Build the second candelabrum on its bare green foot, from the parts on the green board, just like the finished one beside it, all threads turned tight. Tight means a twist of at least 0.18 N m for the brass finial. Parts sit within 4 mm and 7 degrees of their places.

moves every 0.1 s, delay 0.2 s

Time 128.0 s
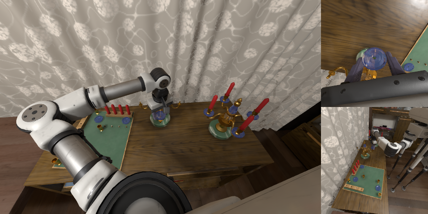C547 R503621345501600504414502449055e424566297

R500505500501500500500
R500504500
R500504500
R500505500
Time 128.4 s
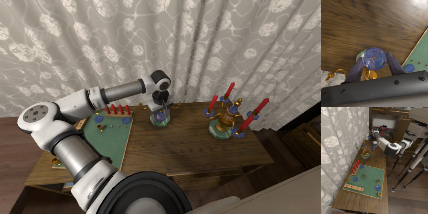C547 R503623345501600504414503449055e424567297

R500505501
R500505501
R500505500
R500504500
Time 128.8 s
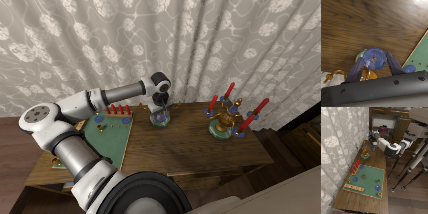C547 R503625345501600504414503449055e423568297

R500504500
R500504500
R500503500
hold
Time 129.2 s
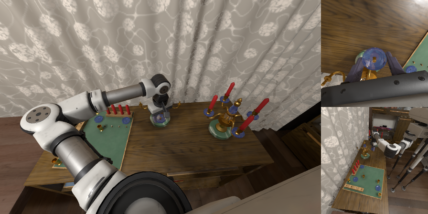C547 R503627345501600504414503449055e423569297

hold
R500500500500500500516
hold
hold
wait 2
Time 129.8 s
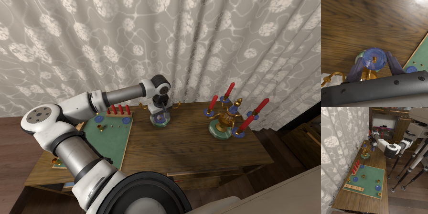C547 R503627345501600504414503449057e423569297

hold
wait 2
R500487500
R497473500
R484466500500497500500e493488487
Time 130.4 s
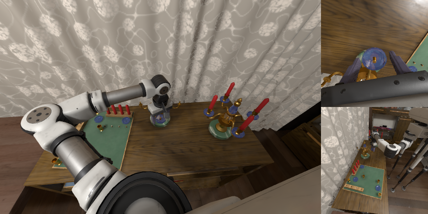C547 R503627345501600504414503449071e423569297

R470468499499493500500
R458480498499490499500
R451493497499488499500
R448505498499487500500
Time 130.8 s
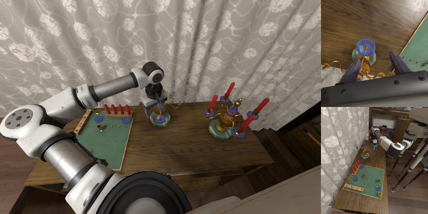C547 R494613345501600504417503444071e421564292

R448513499499488500500
R449517499500488500500
R449517499500488500500
R449516499499488500500
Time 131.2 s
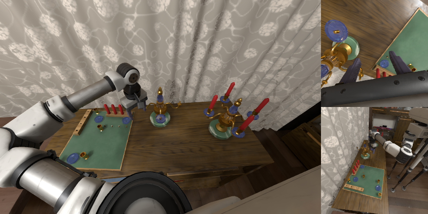C547 R471616344501600503429503429071e412566275

R450517500499488500500
R450517502500488501500
R450518504500487501500
R450518505499487500500
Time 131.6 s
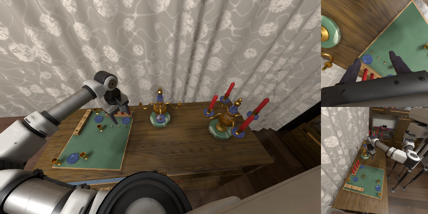C547 R449624344501600502444502417071e408571263

R450517507499488500500
R450517510500488501500
R452518514500488501500
R454519519500488500500
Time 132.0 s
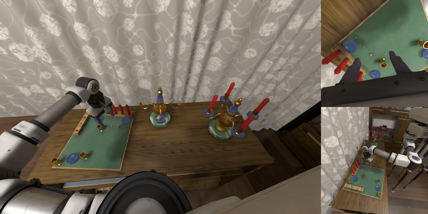C547 R429630346501600501458501409071e407575257

R457519524500487500500
R463521530500487501500
R469524535500488501500
R474528537500489501500
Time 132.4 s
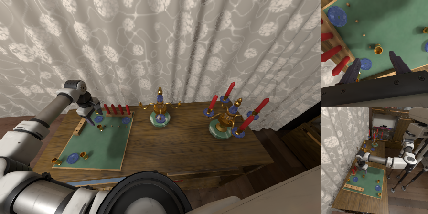C547 R407640356501600500479501402071e408578263

R479530535500490501500
R488529524500493501500
R496525512
R500515504501499501500
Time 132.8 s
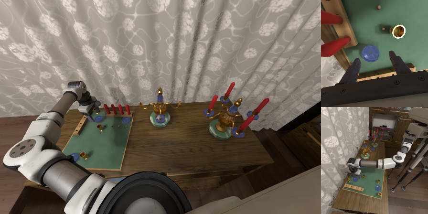C547 R396652370501600500494500400071e413584280

R500505501
hold
hold
R501506502
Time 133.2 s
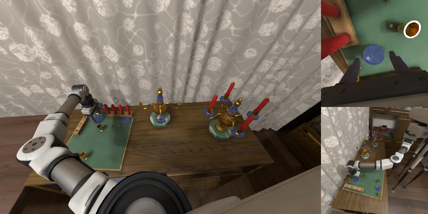C547 R396658372500600500496500400071e415588283

R501512502
R501514501
R500511501
R500506500
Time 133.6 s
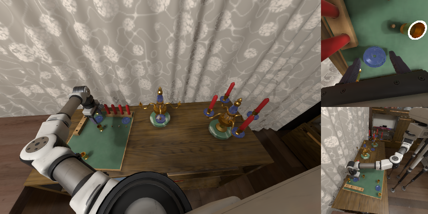C547 R396660372500600500496500400071e416589284

R500502500
hold
R500500500500500500495
hold
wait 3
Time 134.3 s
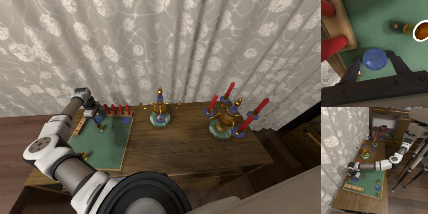C547 R396663372500600500496500400071e416590285

R500500500500500500495
hold
R500500500500500500495
hold
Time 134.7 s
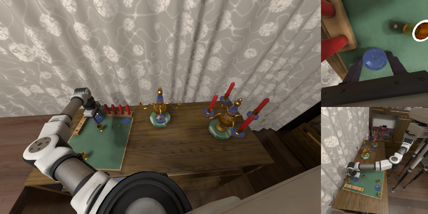C547 R396663372500600500496500400061e416590285

R500500500500500500495
hold
R500500500500500500495
hold
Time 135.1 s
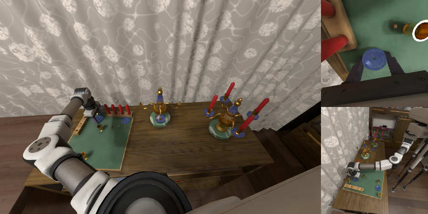C547 R396663372500600500496500400053e416590285

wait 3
R500486500
R500471500
R500458500
R501451500e497480497
R506448501500502500500
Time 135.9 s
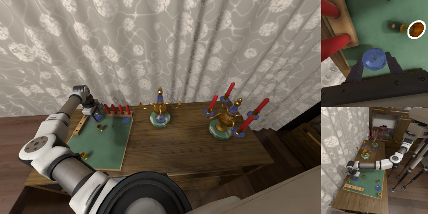C547 R396657372499600500496500400053e416587284

R514450501499505500500
R525455502499509499500
R535462503500513499500
R543472503500514499500
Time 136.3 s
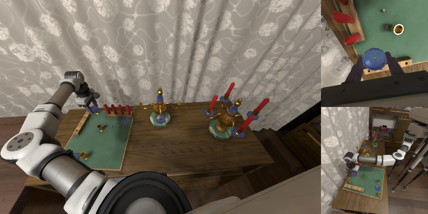C547 R399636373499600500493500400053e414578283

R548481503500515499500
R552488504500515498500
R553493505500515498500
R553494505500514499500
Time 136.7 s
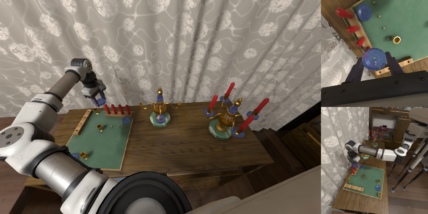C547 R417623374500600500472500404053e415571283

R553494504500514499500
R553494504500515499500
R553495504500515499500
R553495504500514499500
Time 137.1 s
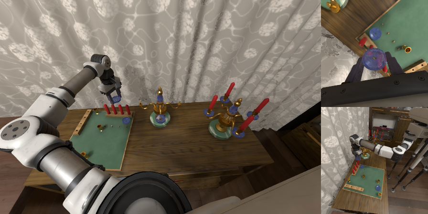C547 R437620375502600500454501411053e417570287

R550496504500513498500
R537503503500510499500
R522509502500506499500
R510508501500503499500
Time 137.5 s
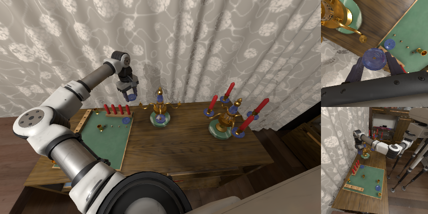C547 R463617377503600500434502425053e422569295

R503503500
hold
hold
hold
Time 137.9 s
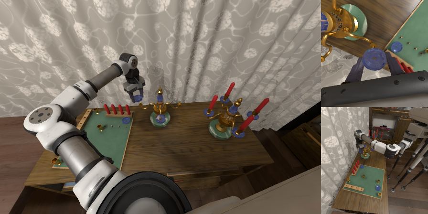C547 R469620377504600499430502429053e424570298

R501500499
R503501497
R504501496
R503501496
R504500496501500500500
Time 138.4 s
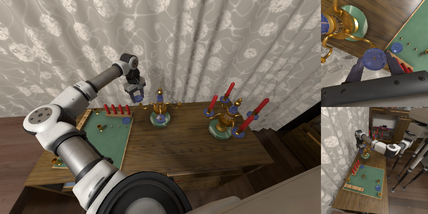C547 R470620377504600499430502429053e424570298

R504500496
R503501497
R503503498
R502504499
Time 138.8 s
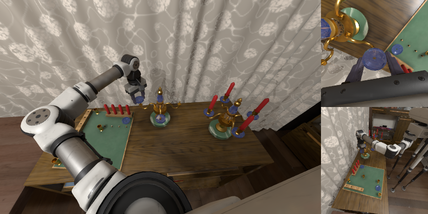C547 R471621375504600501430503429053e423570297

R501504499
R501505500
R500505500
R500505500
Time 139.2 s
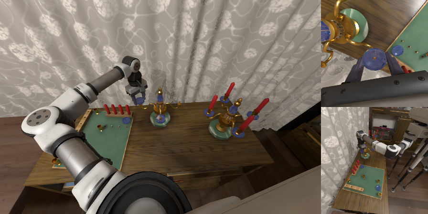C547 R472622374504600500430503429053e423571296

R500505500
R501505500
R501504500
R500504500
